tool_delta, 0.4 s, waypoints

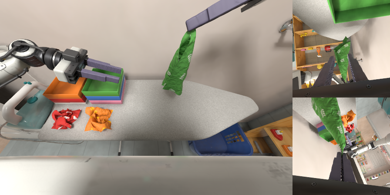R 113 94 288, -86 51 5, -31 -45 -84, 3. L -110 251 280, 95 33 0, 0 0 100, 40. Base. Head 0 55. Camera 1343, 0 82 57, 100 0 0

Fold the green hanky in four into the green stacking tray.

R500500500495490473503 L499501501500496500500 B500500500 E500500
